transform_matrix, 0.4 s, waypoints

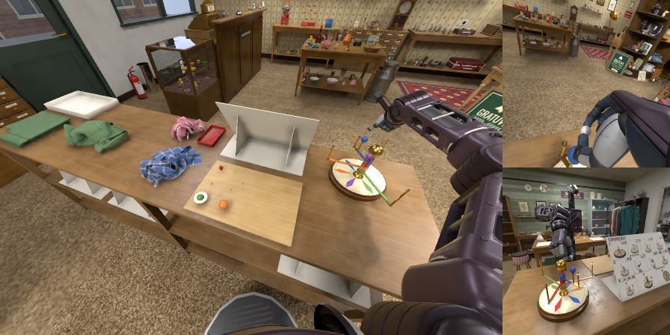R 591 -569 217, 39 16 -91, 37 -93 0, 4, tips 14 26 90, 16 48 92, 5 38 54, -9 35 49, -18 34 44. Base. Head -10 47. Camera 129 -17 589, 67 -12 -73, -17 -98 0
matrix: 0.842 0.370 0.393 0.591 0.335 -0.929 0.156 -0.569 0.423 0.001 -0.906 0.217; gripper: 0.004; thumb: 0.014 0.026 0.090; index: 0.016 0.048 0.092; middle: 0.005 0.038 0.054; ring: -0.009 0.035 0.049; little: -0.018 0.034 0.044
base: 0.000 0.000 0.000
head: -0.174 0.820

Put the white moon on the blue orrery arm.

matrix: 0.841 0.370 0.395 0.590 0.335 -0.929 0.155 -0.570 0.424 0.002 -0.906 0.197; gripper: 0.000; thumb: 0.015 0.030 0.088; index: 0.016 0.045 0.090
